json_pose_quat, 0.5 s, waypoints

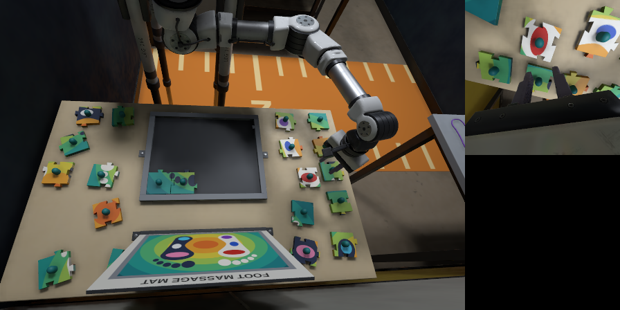R 606 466 72, 0 -2 -100, -86 -51 0, 36. Base. Camera 880 69 711, -43 13 -89, 5 99 12
{"arm": {"position": [0.606, 0.466, 0.072], "rotation": [0.006, 0.868, -0.496, 0.006], "gripper": 0.036}, "base": [0.000, 0.000, 0.000]}

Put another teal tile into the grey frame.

{"arm": {"position": [0.604, 0.508, 0.059], "rotation": [0.002, 0.866, -0.499, 0.006]}}
